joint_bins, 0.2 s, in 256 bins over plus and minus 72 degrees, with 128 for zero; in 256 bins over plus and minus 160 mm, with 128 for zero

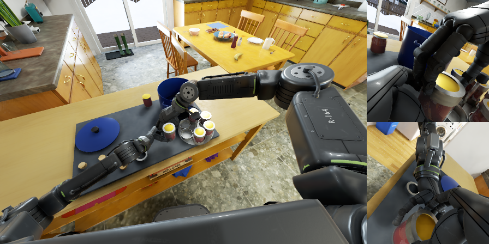R joints 94 29 -108 99 116 -43 -43, 456 14 129, 0 0 -100, -15 99 0, 48, tips 13 9 105, 20 70 105, 6 71 106, -8 36 47, -18 35 43. L joints 21 44 -55 119 12 -27 105, 457 19 83, 9 -89 -45, -100 -10 0, 53, tips 13 -6 105, 20 -72 105, 5 -72 105, -8 -34 55, -18 -33 50. Torso joints 718. Base. Camera 130 -8 582, 61 -8 -79, -12 -99 0

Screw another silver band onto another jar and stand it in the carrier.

132 129 124 132 122 135 143 106 128 128 128 128 128 128 128 128 128 128 128 128 128 128 128 121 124 134 130 120 122 131 111 128 124 128 128 130 128 128 130 128 128 128 128 128 128 128 128 128 128 128
